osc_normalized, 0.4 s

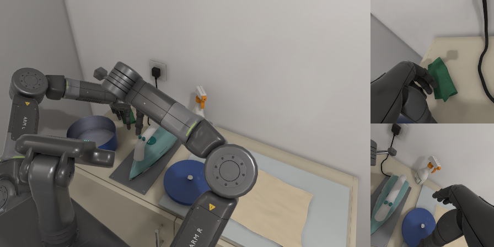R 430 82 298, 0 0 -100, 100 0 0, 96, tips 15 -12 123, 21 106 124, 4 106 125, -13 107 122, -28 104 102. L 595 391 26, 4 -2 -100, -50 -87 0, 72, tips 8 23 118, 21 -67 125, 4 -61 125, -12 -55 122, -21 -40 53. Camera -12 -327 836, 62 41 -68, 58 -81 4

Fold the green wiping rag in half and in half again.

[0.000, 0.000, 0.000, 0.000, 0.000, 0.000, -1.00, 0.000, 0.000, 0.000, 0.000, 0.000, 0.000, 0.000, 0.000, 0.000, 0.000, 0.000, 0.000, 0.000, 0.000, 0.000, 0.000, -0.002, -0.021, 0.000, 0.000, 0.000, -0.50, 0.000, 0.000, 0.000, 0.000, 0.000, 0.000, 0.000, 0.000, 0.000, 0.000, 0.000, 0.000, 0.000, 0.000, 0.000]
